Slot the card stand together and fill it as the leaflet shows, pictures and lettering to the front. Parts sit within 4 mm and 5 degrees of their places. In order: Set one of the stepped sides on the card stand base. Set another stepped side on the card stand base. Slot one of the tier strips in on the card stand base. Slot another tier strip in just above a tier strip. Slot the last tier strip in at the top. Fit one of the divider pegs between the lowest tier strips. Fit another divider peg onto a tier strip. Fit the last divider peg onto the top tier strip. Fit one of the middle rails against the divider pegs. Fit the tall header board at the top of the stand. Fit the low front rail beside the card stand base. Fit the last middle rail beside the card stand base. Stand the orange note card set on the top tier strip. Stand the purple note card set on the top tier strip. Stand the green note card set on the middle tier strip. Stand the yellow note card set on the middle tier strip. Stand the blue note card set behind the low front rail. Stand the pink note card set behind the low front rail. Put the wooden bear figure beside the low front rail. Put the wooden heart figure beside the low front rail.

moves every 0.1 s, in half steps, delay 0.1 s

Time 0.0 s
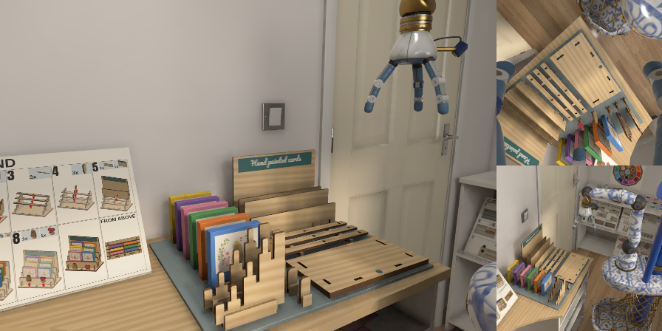C511 R586509433500600500438500421142t500418647i571541647m429541647e634448368

hold
R500494500
R500480500e500482500
R500464500e500464500
R500454500e500456500
R500452500e500458500
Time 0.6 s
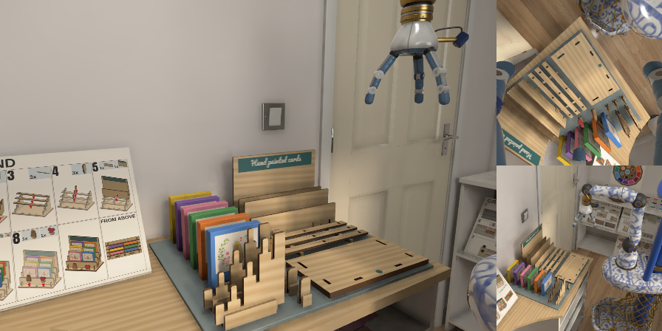C511 R586503433500600500438500422142t500418647i571541647m429541647e634445368

R500458500e500460500
R500468500e500460500
R500484500e500472500
hold
hold
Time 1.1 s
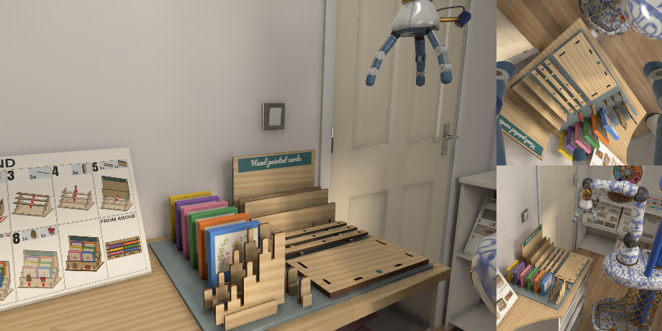C511 R586495433500600500438500422142t500418647i571541647m429541647e634434368

hold
hold
hold
B501504498
B502510494
B504518489
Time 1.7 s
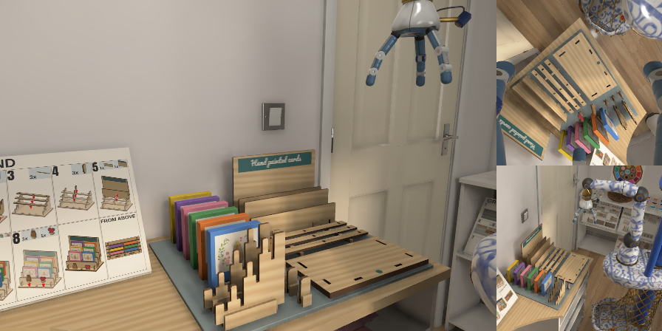C511 R586495433500600500438500422142t500418647i571541647m429541647e634434368

B507525484
B509532480
B510539477
B511545473
B513549469
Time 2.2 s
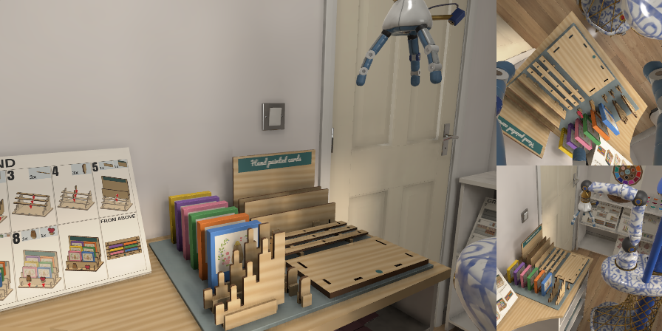C511 R578495427500600500433500426142t500418647i571541647m429541647e622434359

B514552468
B515557466
B516558464
B516558464
B516558465
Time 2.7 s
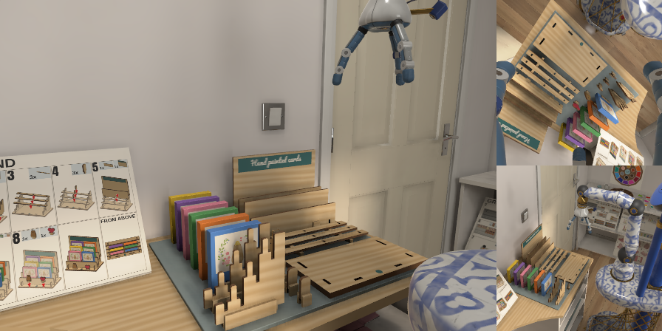C511 R563495417500600500424500435142t500418647i571541647m429541647e597434345

B515557465
B514555466
B514552469
B513547472
B511541475
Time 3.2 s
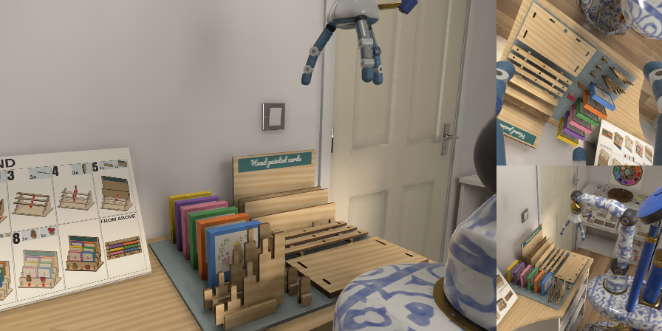C511 R546495409500600500416500445142t500418647i571541647m429541647e570434333

B509535478
B507529482
B505522487
B503514492
hold
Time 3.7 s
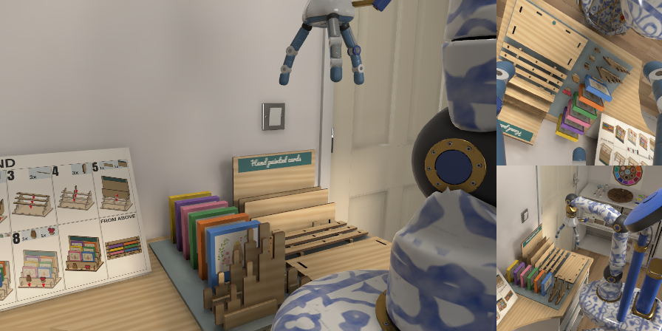C511 R535495406500600500412500452142t500418647i571541647m429541647e554434328

hold
hold
hold
hold
hold
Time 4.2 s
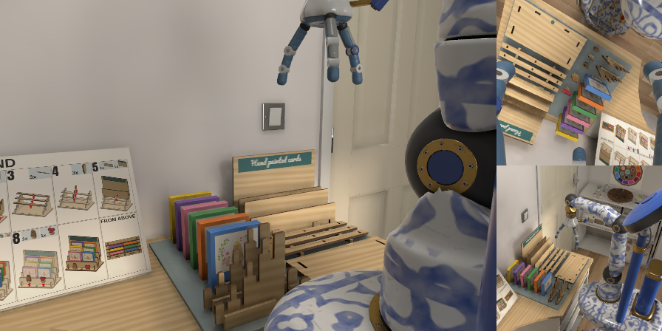C511 R534495406500600500412500453142t500418647i571541647m429541647e553434327

R489520491500514500500t500502500i498499500m502499500
R478540484500530500500t500508500i493496500m507496500
R474548481500536500500t500512500i490494500m510494500
R472550479500538502500t500511500i491495500m509495500
R472550479500538502500t500508500i491495500m509495500
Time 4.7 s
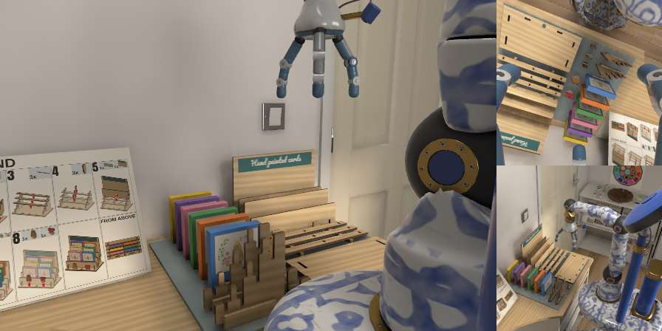C511 R531502403501600499405500469131t500426647i564537647m436537647e553434326

R472550481500536500500t500506500i491495500m509495500
R472550481500536500500t500505500i491495500m509495500
R474548479500538502500t500506500i491495500m509495500
R474550479500538502500t500507500i491495500m509495500
R474550479500538502500t500507500i491494500m509494500
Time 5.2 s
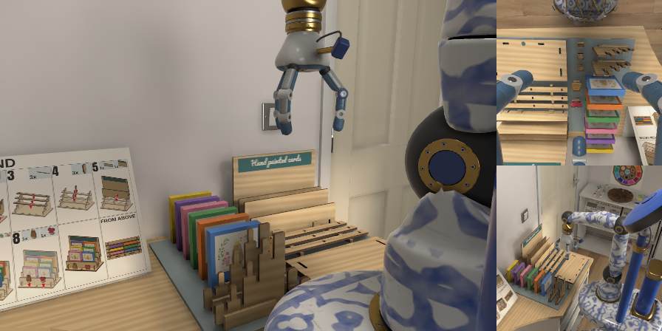C511 R524515398500600500400500501105t500437647i551530647m449530647e553434325

R472550479500538502500t500508500i490494500m510494500
R472548481502536500500t500508500i490494500m510494500
R472550481502536500500t500508500i489494500m511494500
R474550479500538502500t500508500i489494500m511494500
R474550479500538502500t500511499i489494499m511494499
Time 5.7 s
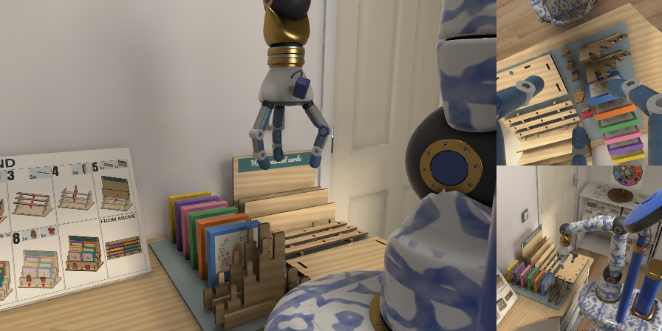C511 R516529392500600501407500537075t500449647i537521647m463521647e551434327

R474548481500538502500t500512499i489493499m511494499
R472550481500536502500t500512500i495497500m505497500
R472550479500536502500t500512500i496498500m504497500
R474548479500538502500t500512500i497499500m503498500
R474548479500538502500t500503499i493496498m506496498
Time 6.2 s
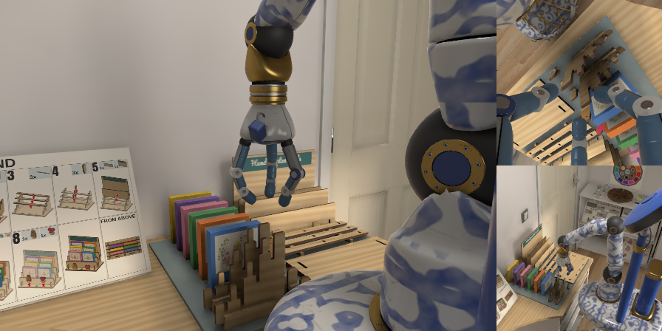C511 R508544387500600501426499567043t500466647i523513647m477514647e545435332

R474548481500534500500t500509496i484490493m516491493
R478542484500530500500t500501500i500499500m501500500
R487524489500520502500t500507499i496497498m505497498
Rt500499502i508505503m492505503
hold
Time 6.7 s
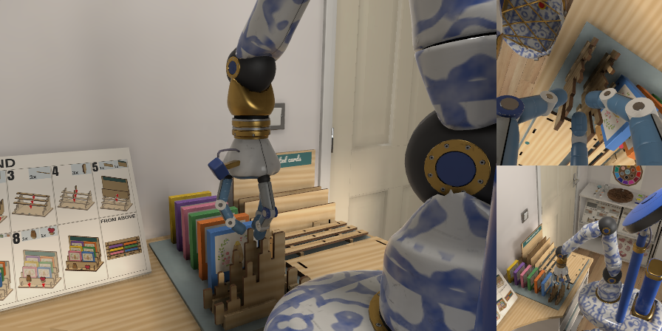C511 R501556381500600501452499588022t500477645i515508644m485508644e539436337

hold
R498528502
R496558504500498500500i501501501
R496576504
R500582500
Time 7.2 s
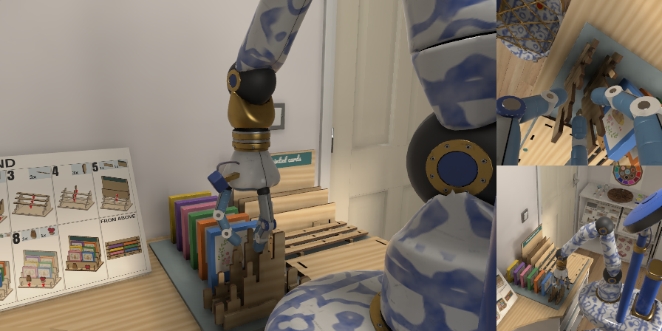C511 R501563382500600501452499588031t500476646i520512646m480512646e534438341

R502576500
R502560500
R500532500
R500510500
hold
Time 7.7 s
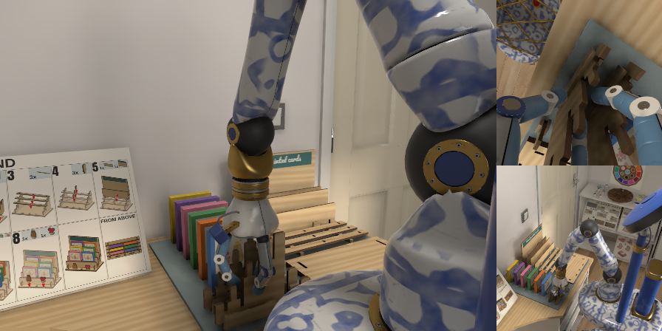C511 R501580382500600501452499588032t500476646i521512647m480512646e523445354

Rt500502501i497498500m501499501
Rt500504501i495497500m503498501
Rt500505500m504498500
Rt500506500i495497500m505497500
Rt500506500i495497500m505497500
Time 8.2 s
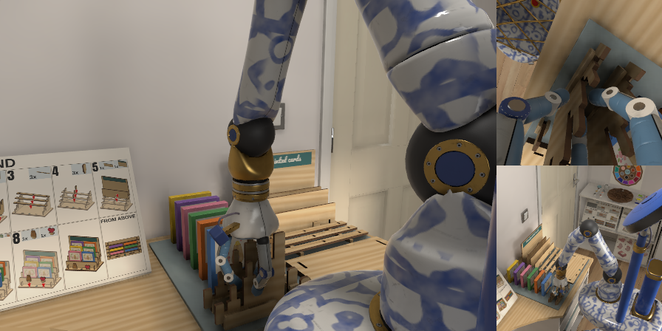C511 R501580382499600501452499588025t500480647i517510647m482511647e523445354

Rt500506500i495497500m504497500
Rt500506500i495497500m505497500
Rt500506500i495497500m505497500
Rt500501499i495496499m505497499
Ri494496499m500499499
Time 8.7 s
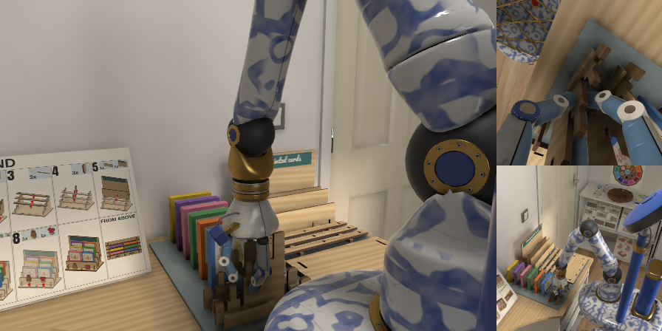C511 R501580382499600501452499588010t500488648i511507648m488507647e523445354

Ri494495499m499500499
Rt500510496i493495495m507495496
Rt500520490i481488484m521488486
Rt500528482i472482472m530482475
Rt500529481i471480471m530481473
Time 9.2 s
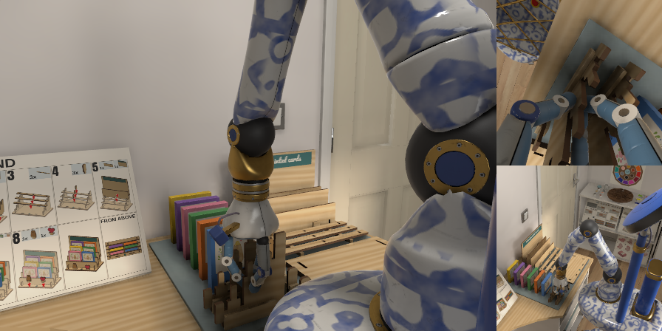C511 R501580382499600501452499588003t500489647i504505646m493506645e523445354

Ri472480472
R500498500i472481472
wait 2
R500474500
R500446500
R504436502500498500500
R511440507500494500500
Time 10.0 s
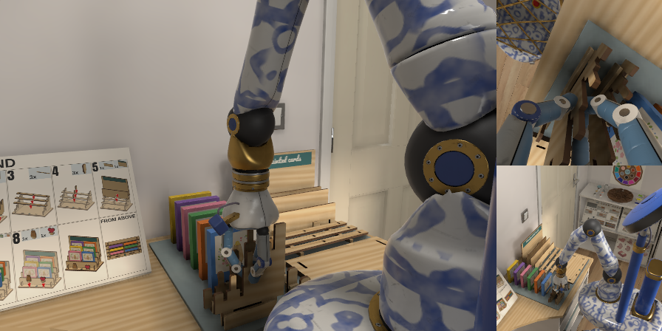C511 R501575382499600501452499588001t500490646i504505645m494505644e527442349

R530450517502484500500
R549460527502472498500
R562476536502466498500
R569488543500464498500
R571496547500464498500
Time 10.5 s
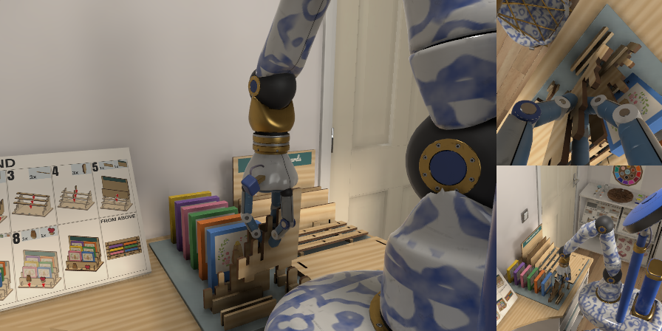C511 R511562387499600503436497577001t500490646i504505645m494505644e539437342

R574500551502462498500
R574502551502462496500
R574504551500464496500
R572506551500464496500
R572506551502462498500
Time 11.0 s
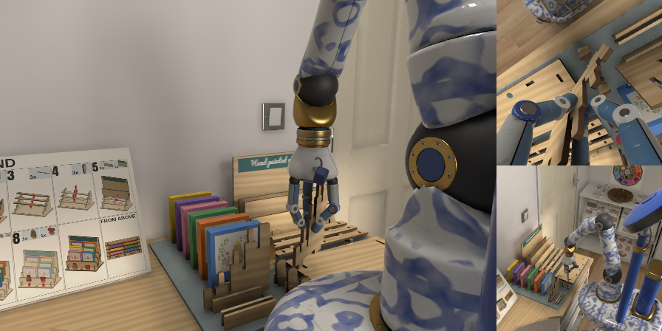C511 R531562401499600502413499550001t500490646i504505645m494505644e543438348

R570506551502462498500
R572508551502462498500
R570510551502462496500
R569510549502464496500
R570508551502464498500
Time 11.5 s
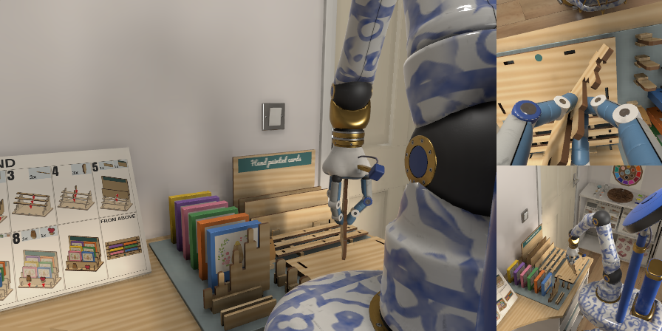C511 R550564415500600502401500516001t500490646i504505645m494505644e549442359

R570508551502462498500
R571510549502462498500
R570510551502462498500
R570510551502462498500e532528537
R567512549502464498500e534530535
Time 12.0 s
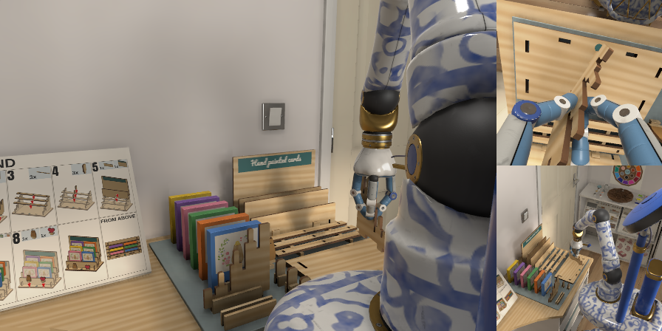C511 R569567430500600502402501480001t500490646i504505645m494505644e559449370

R567516547502464498500
R563522544502468498500
R543530530502478498500
R522532518502488498500
R507520507
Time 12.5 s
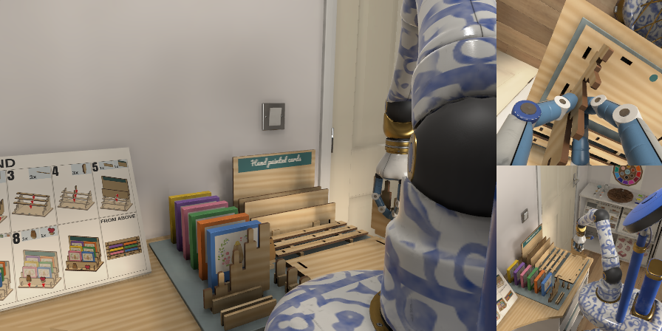C511 R586573442500600502413501451001t500490646i504505645m494505644e569458380

R502506502502498500500
R500500498
hold
hold
R500504502500502500500
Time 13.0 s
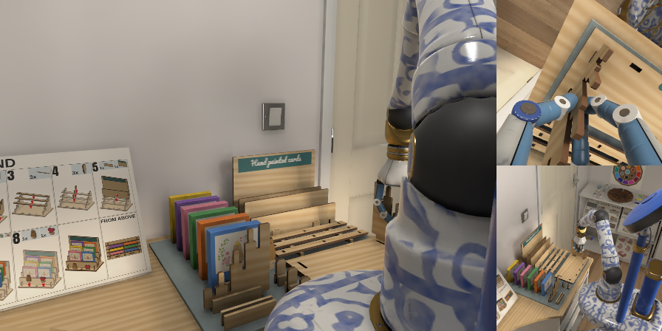C511 R587575443501600503414502449001t500490646i504505645m494505644e571460381

R500508502500502502500
R500508502
R500506500
R500504500
R500506500
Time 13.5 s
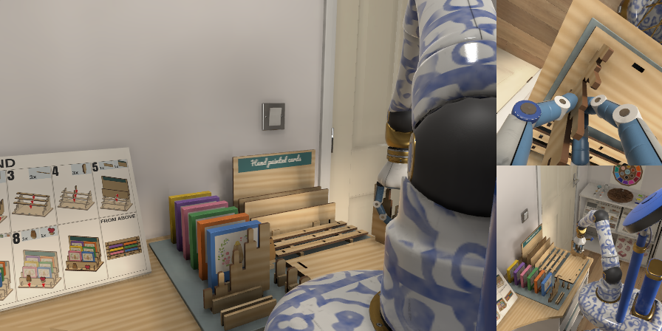C511 R587577443500600503414501450001t500490646i504505645m494505644e571461382

R500508500
R500508500
R500508500
R500510500
R500508500
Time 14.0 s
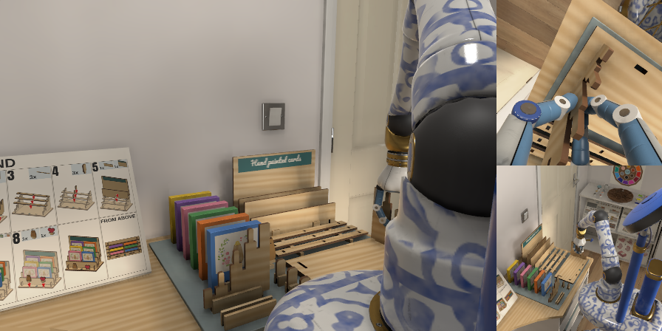C511 R587579443500600503414501450001t500490646i504505645m494505644e572462383

R500500500
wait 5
Rt500526483i473481474m527482476
Rt500513493i486490489m515491490
Rt500499500i499500500m501500500
Ri501500500m499500500
Rt500499500i501501500m499501500
Rt500499499i501501499m499501499
Rt500498499i502501499m498501499
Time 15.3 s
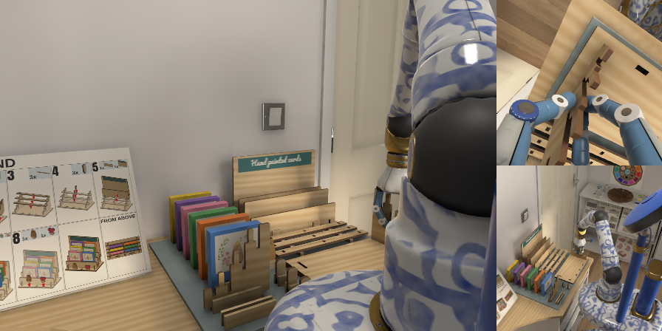C511 R587580443500600503414501450006t500487647i506507646m492507645e572463383

Rt500491499i510504500m491504500
Rt500491500i511504501m491503501
Rt500494501i510503501m492503502
hold
hold
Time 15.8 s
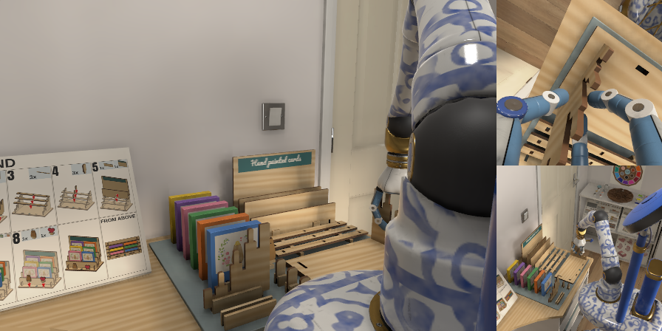C511 R587580443500600503414501450025t500478646i516511646m483510646e572463384

hold
hold
R500470498
R500440500
R500424500
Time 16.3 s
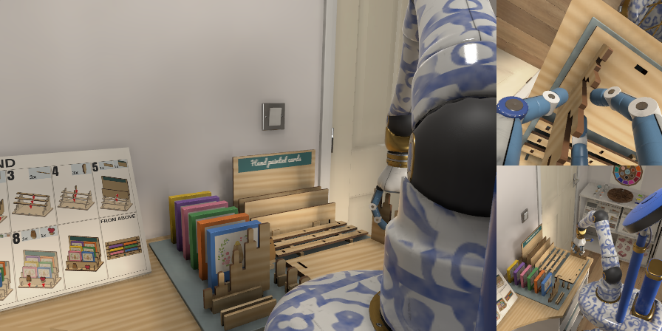C511 R587577443500600503414501450028t500478647i519511646m482511646e571461382

R498420500
R498424500
R494434499498504500500
R479452488498512500500
R460470478498520502500t500498499i502501500m498501500
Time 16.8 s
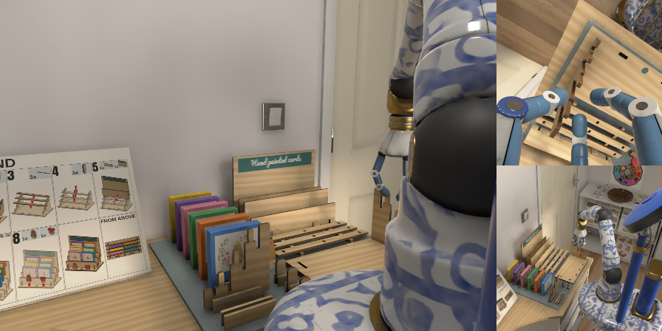C511 R587557443500600503413502451028t500478647i519511646m482511646e568453374

R443484470498528502500
R430492465498534502500t500499500m498501500
R426496461498536500500
R426498461498536500500
R426498461498536502500
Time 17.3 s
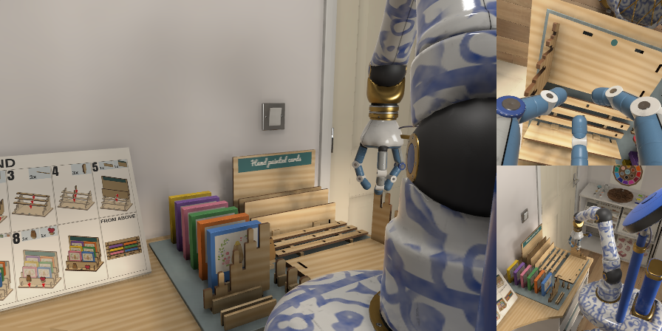C511 R571553434500600503403501476032t500476647i521512646m480512646e559446366

R426498461498536502500
R426500461498536502500
R426500461498536502500
R426500461498536502500
R426498461498536502500
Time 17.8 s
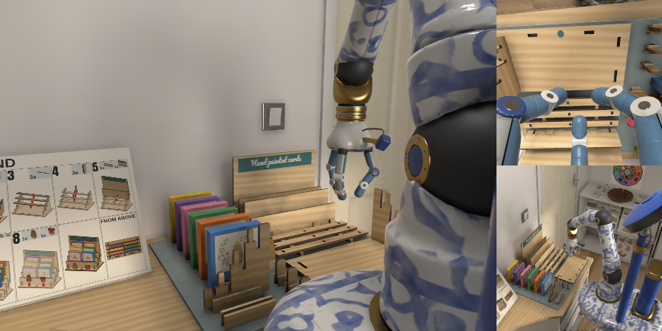C511 R550553423500600502401500511032t500476647i521512646m479512646e551441357

R426498461500536502500
R426500461498536502500
R428500461498536502500
R426500461498536502500
R426500461498536502500
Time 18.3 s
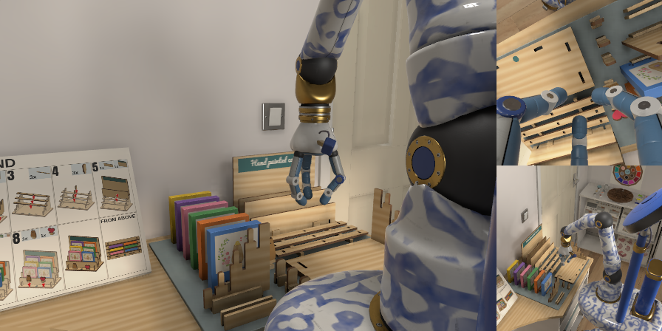C511 R530552412500600502410499544032t500476647i521512646m479512646e545439350

R428500463498536502500
R428502461498536502500
R428502461498536502500
R426508461500538502500
R428514461500536502500
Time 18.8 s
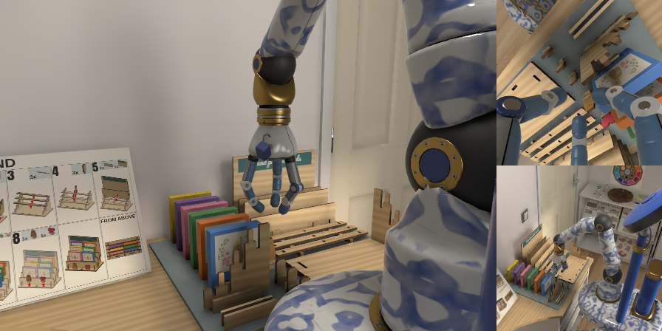C511 R510553401500600501431499572032t500476647i521512646m479512646e539438346

R436516462498532502500
R451514469498526502500
R472508483500514502500
hold
hold
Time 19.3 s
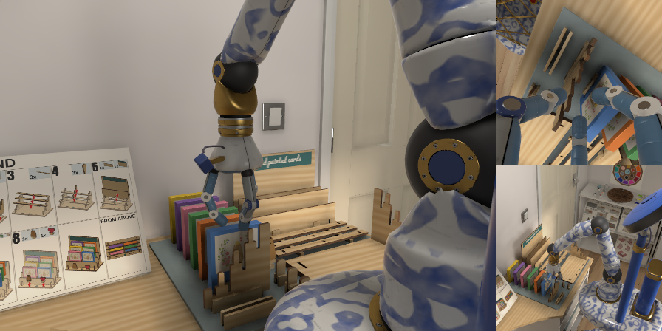C511 R495556393500600502452499588032t500476647i521512646m479512646e534439346

hold
R500528502
R502558502
R500576502
R500580498
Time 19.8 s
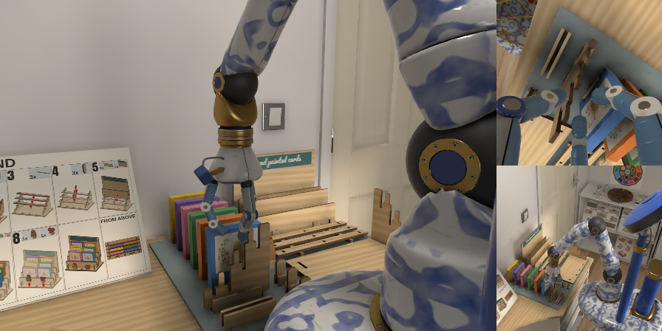C511 R495563393500600501452499588032t500476647i521512646m479512646e531441350

R502574498
R502560500500500500500
R500534500
R500510498
hold
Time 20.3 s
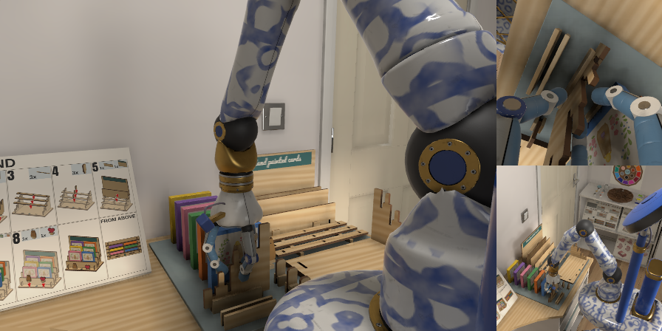C511 R495580393500600501452499588032t500476647i521512646m479512646e522448361

Rt500503500i498499500m502499500
Rt500505500i496498500m504497500
Rt500505500
Rt500505500i496497500m504497500
Rt500505500i496497500m504498500
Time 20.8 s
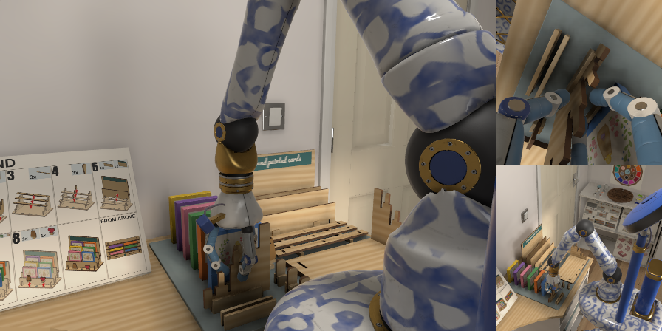C511 R495580393500600501452499588025t500481647i518511646m482510647e522448360

Rt500505500i496497500m504498500
Rt500505500i496498500m504498500
Rt500505500i496498500m504498500
Rt500505500i496498500m504497500
Rt500500499i496497500m500499500
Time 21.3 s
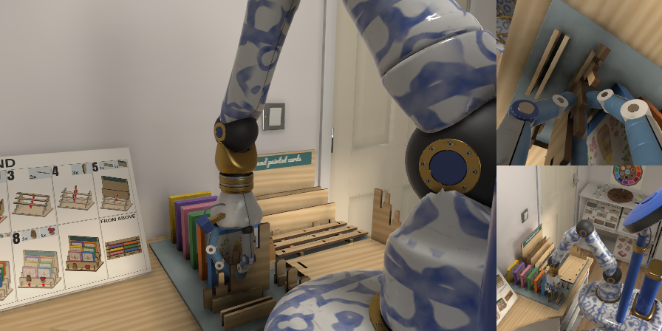C511 R495580393500600501452499588012t500488647i512508647m488508647e522448360

Rt500499499i495496499
Ri495496499
Ri495496499
Ri495496500
Rt500507497i493495495m508496496
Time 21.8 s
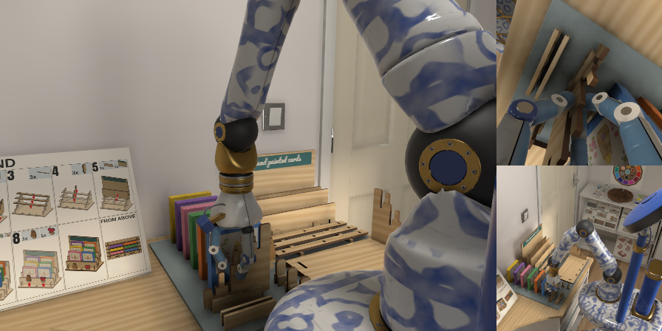C511 R495580393500600501452499588009t500486647i508505647m488507647e522448360

Rt500517490i481488484m521488486
Rt500526483i472482472m530483475
Rt500527482i472481472m529483474
hold
hold
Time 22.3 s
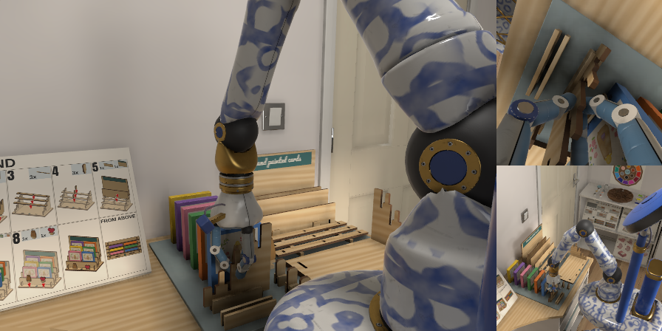C511 R495580393500600501452499588001t500488646i503504645m493504644e522448360

R500474502
R500450502
R504440500500496500500
R506442503500490500500
R515452507500480498500
